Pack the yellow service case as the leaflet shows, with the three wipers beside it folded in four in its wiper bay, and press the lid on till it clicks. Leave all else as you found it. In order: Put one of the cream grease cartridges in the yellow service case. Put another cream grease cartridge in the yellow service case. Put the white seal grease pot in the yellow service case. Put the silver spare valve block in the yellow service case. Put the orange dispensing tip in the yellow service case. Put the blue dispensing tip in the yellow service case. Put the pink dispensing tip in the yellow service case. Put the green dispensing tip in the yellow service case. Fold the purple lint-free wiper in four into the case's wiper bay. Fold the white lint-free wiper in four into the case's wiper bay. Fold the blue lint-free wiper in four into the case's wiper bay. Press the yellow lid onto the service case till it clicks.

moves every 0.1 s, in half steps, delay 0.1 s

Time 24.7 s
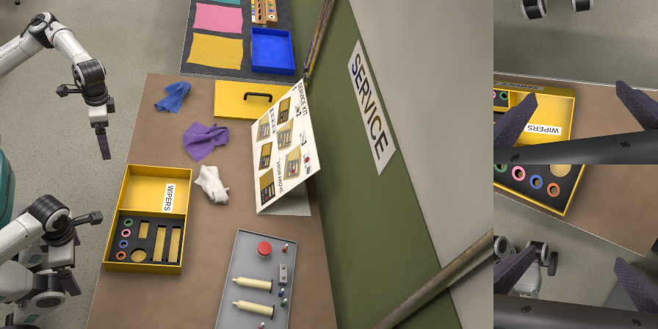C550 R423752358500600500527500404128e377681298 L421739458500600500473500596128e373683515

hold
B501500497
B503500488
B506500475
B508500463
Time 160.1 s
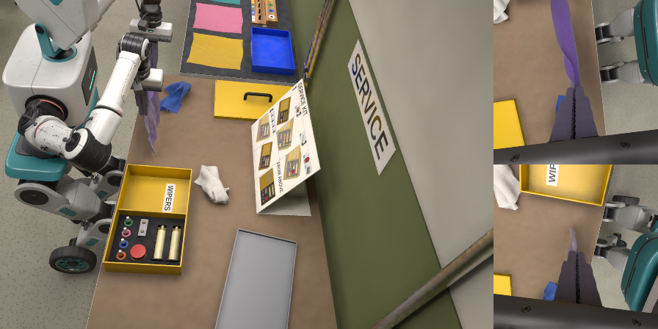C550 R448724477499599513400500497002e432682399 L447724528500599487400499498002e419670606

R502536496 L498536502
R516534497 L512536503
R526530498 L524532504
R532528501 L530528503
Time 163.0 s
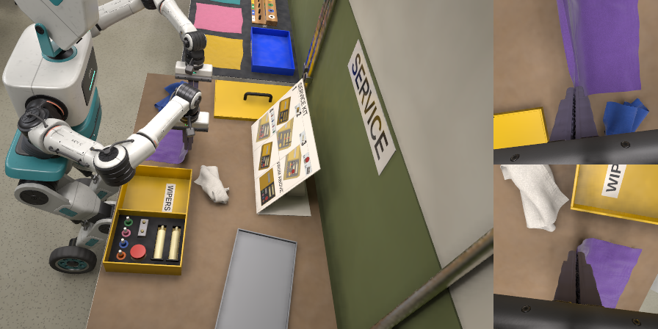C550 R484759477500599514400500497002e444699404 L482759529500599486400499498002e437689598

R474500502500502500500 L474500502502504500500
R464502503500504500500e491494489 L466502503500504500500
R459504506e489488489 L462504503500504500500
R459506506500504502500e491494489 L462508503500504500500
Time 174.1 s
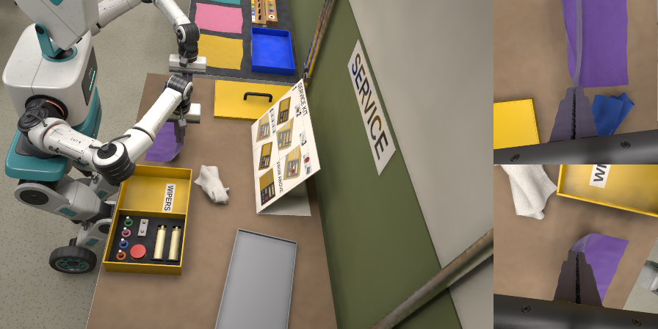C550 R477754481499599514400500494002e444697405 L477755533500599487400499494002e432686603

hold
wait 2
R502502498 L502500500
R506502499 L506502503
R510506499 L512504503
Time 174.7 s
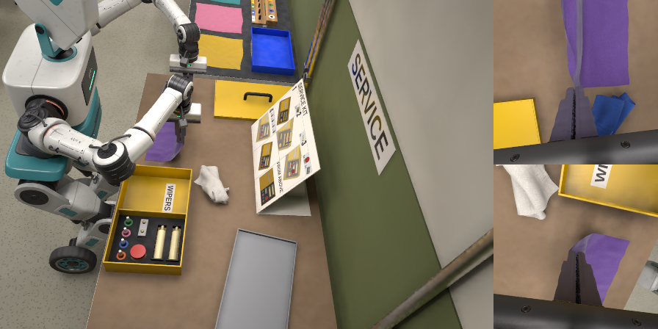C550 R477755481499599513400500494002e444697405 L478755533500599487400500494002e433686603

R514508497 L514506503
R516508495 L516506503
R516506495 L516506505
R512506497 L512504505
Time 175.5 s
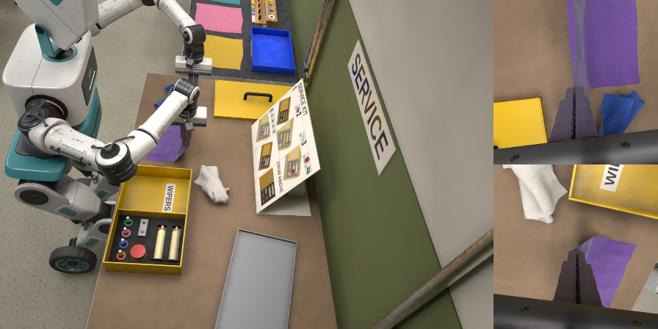C550 R481757480499599514400500494002e445699406 L482757534500599486400499494002e434687601

hold
R498500498
hold
R494500497498500498500 L494502503
R486500497 L486502503502500498500
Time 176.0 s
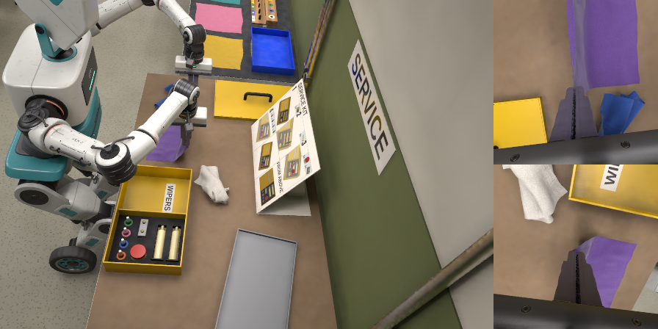C550 R482757480499599514400500494002e445699406 L482757534500599486400499494002e434687602

R474500498501502494500 L474500502501500494500
R464500497501504492500 L466500501501500492500
R460500499499504492500e482488478 L460502501501500490500
R458502498499504492500 L458506500503500492500
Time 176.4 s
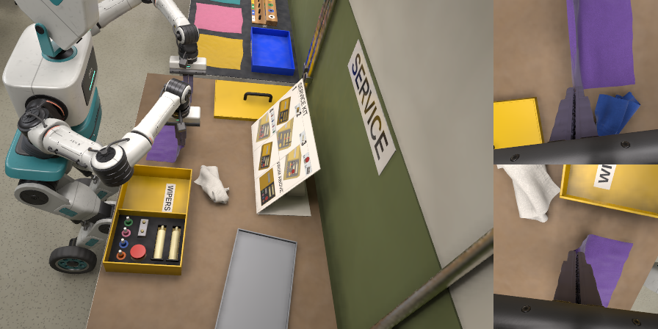C550 R476757480505599515400505496002e442697402 L476757534505599486400504495002e430686606

R458508498501502492500 L458510502501500492500e478486518
R460514499501500492500 L458514502501500492500
R460518499501502492500 L460516501501500492500
R462518499499502492500 L462518501501498492500
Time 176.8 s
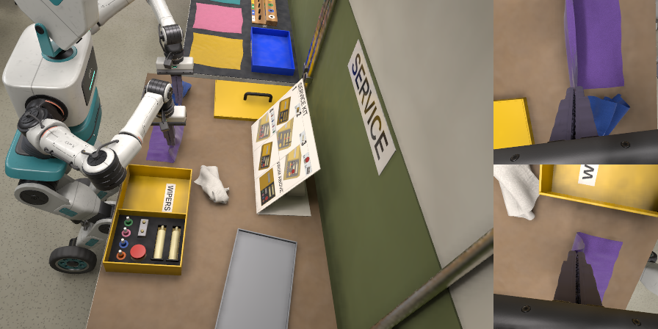C550 R467759481511598515401512497002e439697398 L467760534512598487401511495002e426684610

R464522499499500494500 L464522501501498492500
R466526499501500494500 L466526501501500494500
R468530499501502494500 L468530501501500494500
R470532499501502494500 L468532501501498494500
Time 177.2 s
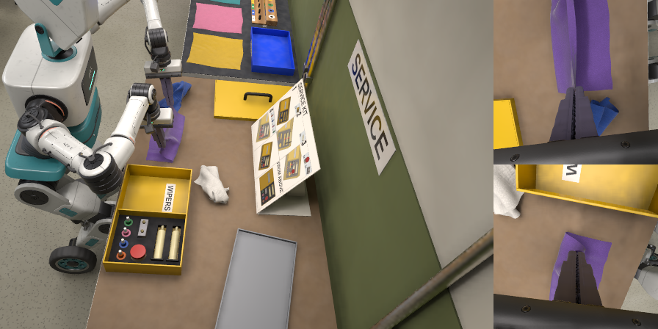C550 R459764480517597515402517498002e438699396 L460765534517598487402517494002e424684613

R472532500501500494500 L470532501501498494500
R472532500501500494500 L472532502501500494500
R474534500498502496500e506504503 L474534502502500496500
R478532500498500496500 L478534502502498496500
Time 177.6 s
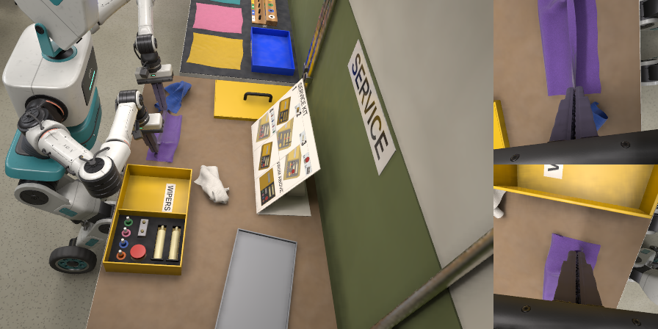C550 R453771481521596515402522499002e438701396 L453772534522597488403521493002e424685613

R486524499500500496500 L484526501e506500495
R490516499 L490516499500500498500e502498496
R496508500 L496506500
hold
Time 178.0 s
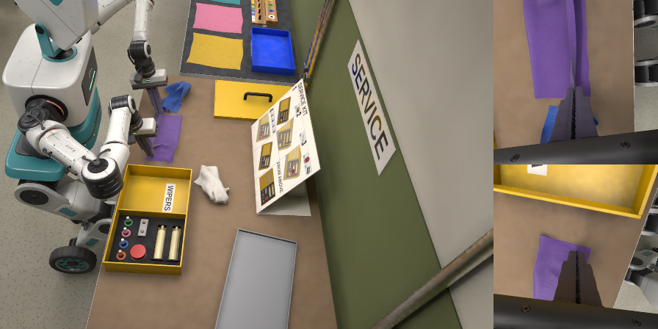C550 R450776481524596515403524499002e439702396 L450777534524596488403523493002e425685612

R500500498
hold
hold
R504498500498500502500 L506498503502500502500
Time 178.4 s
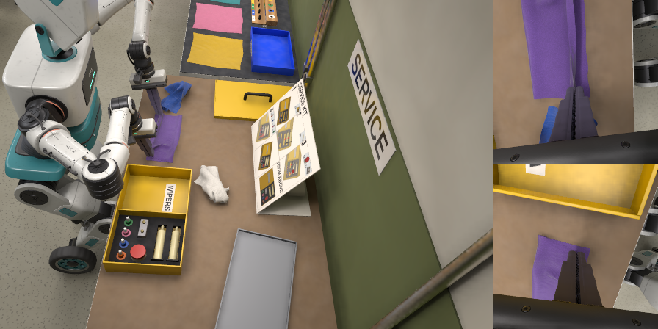C550 R450776481523596515403524499002e439702396 L450777534524596488403523493002e425685612

R512496501497500506500 L512496501501500506500
R522492500495498514500 L520492500503502514500
R528490500492498517500 L528490500504502518500
R532494503494498518500 L532494501504502518500
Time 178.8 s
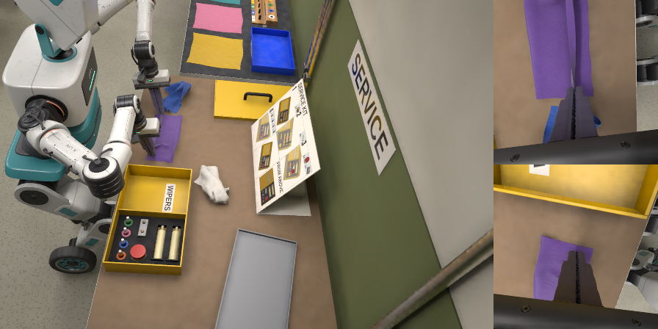C550 R453775481516598513401517498002e440702398 L453775534517598489401516494002e427686611

R534502503494498518500 L532502501504502518500
R536508501495498516500 L534510501505502516500
R534512501495498514500 L534514501503502512500
R524512500495500510500 L524510500503500508500
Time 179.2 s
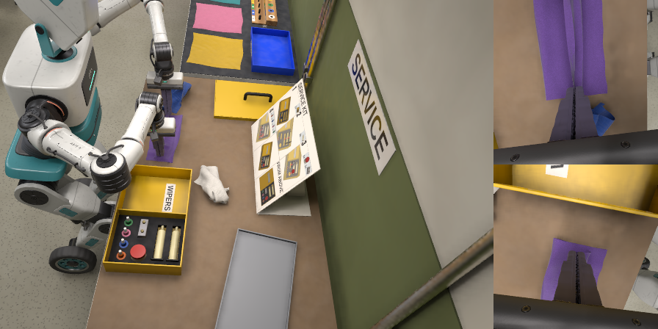C550 R461776481503600509400504496002e444703402 L461776534503600493400503496002e432690606

R514506499 L514506499502500504500
R506502501 L508502501
R502500500500500500500 L502500500500500500500
hold
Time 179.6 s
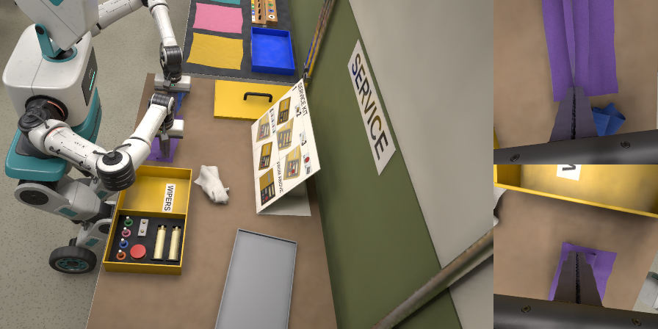C550 R463777481500600507400501496002e445704404 L463777534500600493400500496002e433691605

R500500500 L500500500
R500500500500500500530 L500500500500500500530
hold
hold
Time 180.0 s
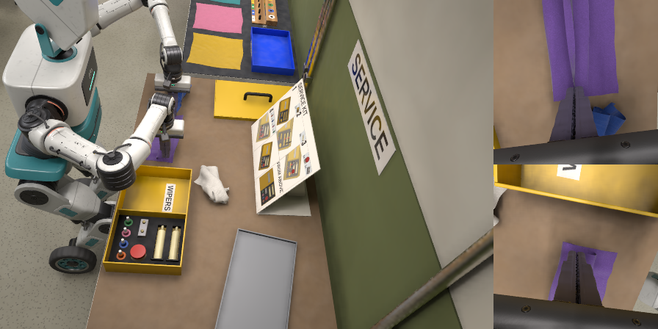C550 R464777481500600507400500496002e445704404 L463777534500600494400500496012e433691605

hold
hold
hold
hold
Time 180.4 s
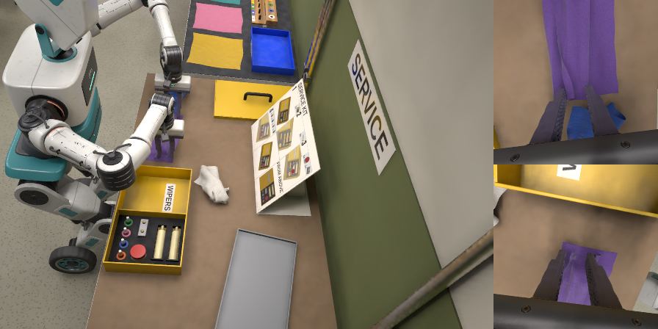C550 R464777481500600507400500496032e445704404 L463777534500600494400500496032e433691605

hold
R496494500 L496494500
R492488501 L492488499500502500500
R484480501500502500500 L482480498
R474478502e494480497 L472478498500502500500e490480503
R464486501500502500500 L462486497
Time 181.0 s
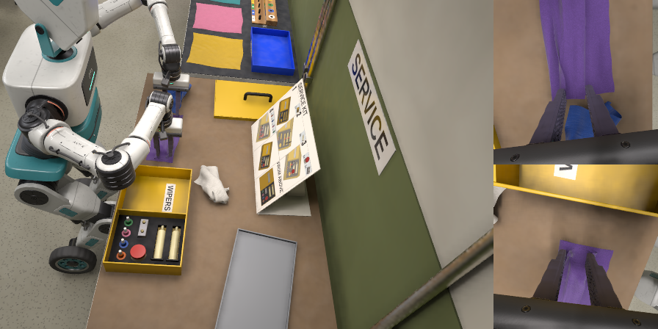C550 R462775481500600507400500497032e444703403 L461775534500600494400500497032e432689605

R456496500 L456496496
R456504500 L454504498
R460510501 L456508498
R470522501 L466520497
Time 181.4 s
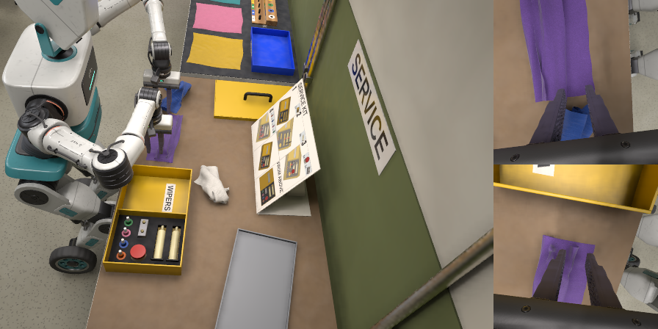C550 R453773482500600507400501497032e443700402 L452773534500600494400500497032e430686607

R480532500 L478530498
R490530499 L488530499
R494520499 L494520499
L498508500
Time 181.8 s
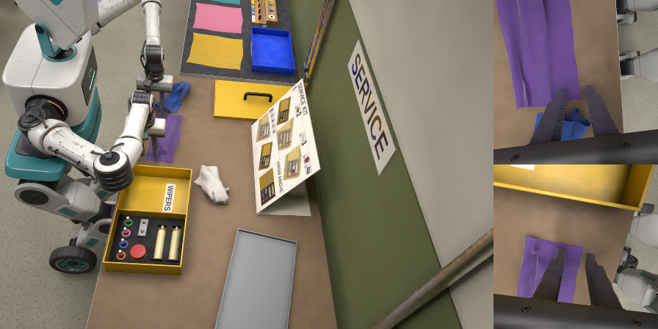C550 R448779482500600507400500497032e444703402 L447779533500600494400500497032e431688607

R500502500
hold
hold
R500502500 L500502500
R496508500 L498508500
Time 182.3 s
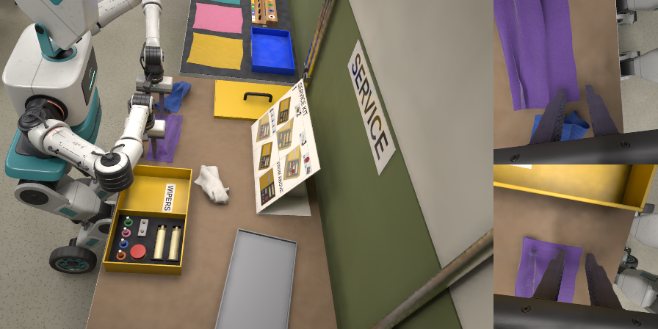C550 R448780482500600507400500497032e444703402 L447780533500600494400500497032e431689607

R494514499 L496512500
R496516502 L496512500
R498514502 L498512500
R498514500
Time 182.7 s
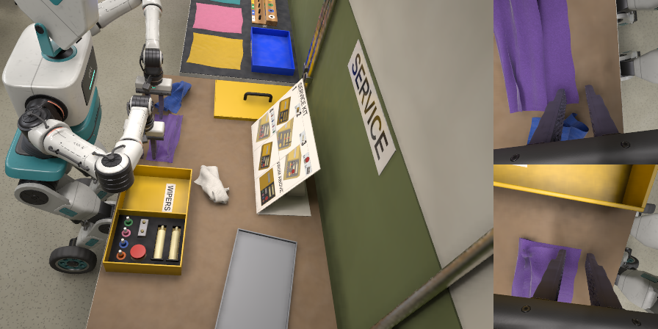C550 R447782482501600507400501498032e444704402 L446782533500600494400500497032e432689607

R498512500 L500506500
R498510500
R498508500500500504468 L500504500500502502468
hold
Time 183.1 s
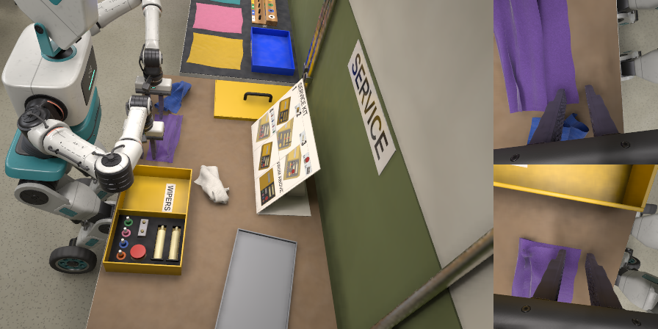C550 R447782482502600507400502498032e444704403 L446782533501600494400500497032e432689607

R498506502 L500504500500500502500
hold
R496506500
hold
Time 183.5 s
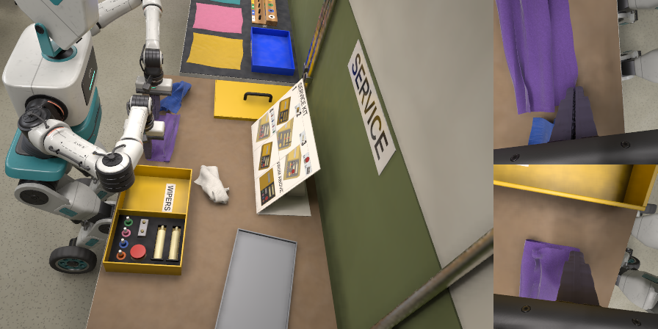C550 R447782482501600507400501498000e444704403 L446782533500600494400500498002e432690607

hold
R496508498 L498506500
hold
hold
R496508500500500502535
R496506500
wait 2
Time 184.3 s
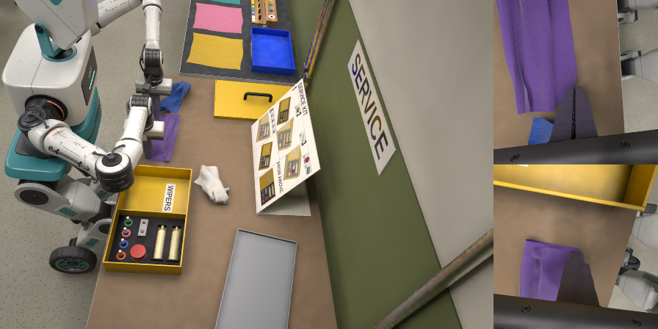C550 R447782482501600507400501498010e444704403 L446782533500600494400500498002e432690607

R502504498
hold
R502506498500500502535
hold
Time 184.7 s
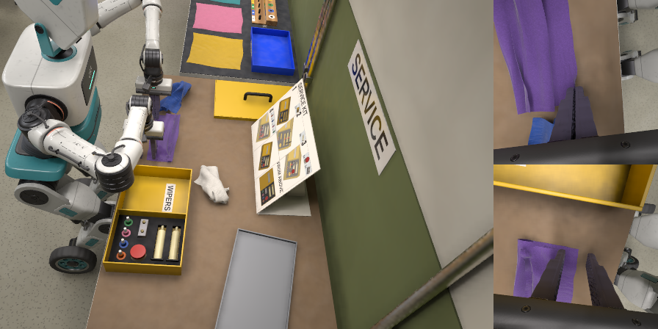C550 R447782482501600507400501497045e444704403 L446782533500600494400500498002e432690607

hold
R502504500
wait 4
R502502500
R504500500502500502496
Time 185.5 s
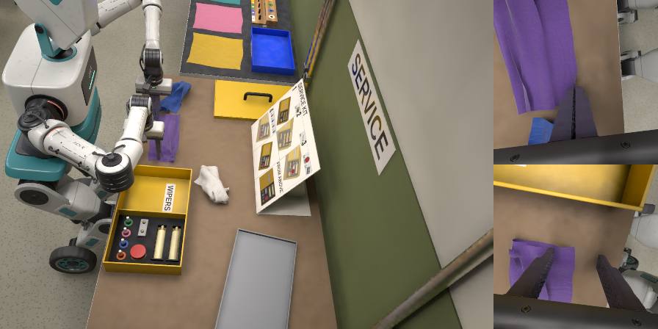C550 R447782482500600507400501497069e444704403 L446782533500600494400500498002e432690607

R506494501
R506490499
R504492500
hold
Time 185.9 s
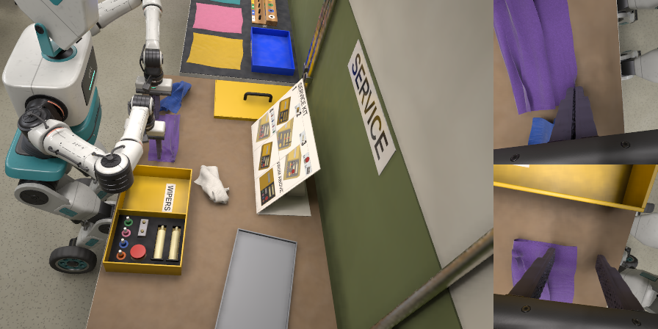C550 R448780482499600508400500498065e444704402 L446782533500600494400500498002e432690607

R500500500
R500500500500500500474
hold
hold
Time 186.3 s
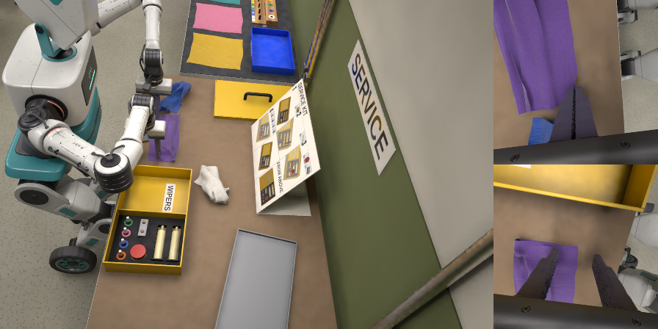C550 R448780482500600508400500498039e444704402 L446782533500600494400500498002e432689607

hold
R500502500500500500491
hold
hold
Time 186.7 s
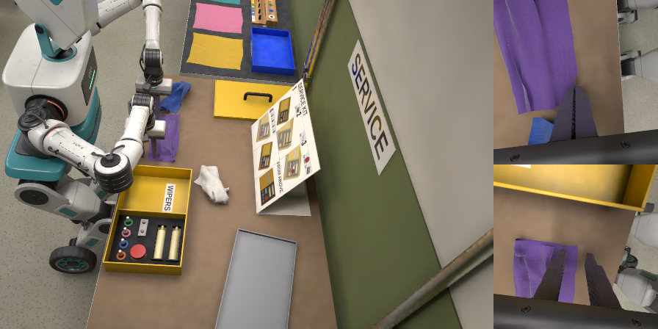C550 R448780482500600508400500498030e444704402 L446782533500600494400500498002e432689607

hold
R502504498
R504510498
R504514498
R502514500
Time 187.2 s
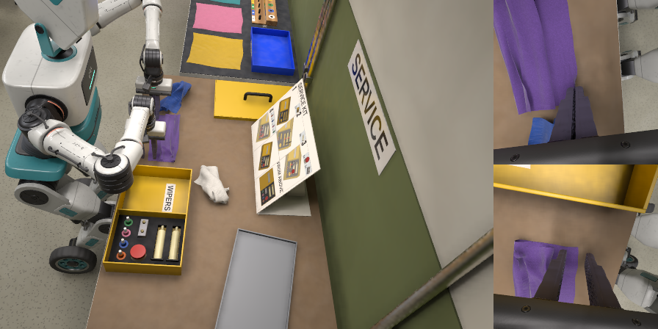C550 R448781481500600508400500498030e444705402 L446782533500600494400500498002e432689607

R502514500
R502512500
R502510500
R502508500
R502508500500500502470
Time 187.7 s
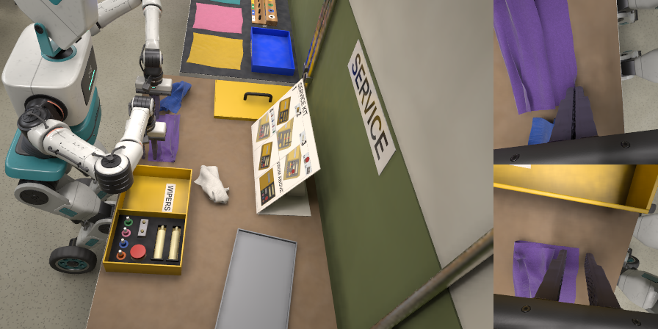C550 R448782481500600507400500498030e444705402 L446782533500600494400500498002e432690607

R502506500
hold
hold
hold
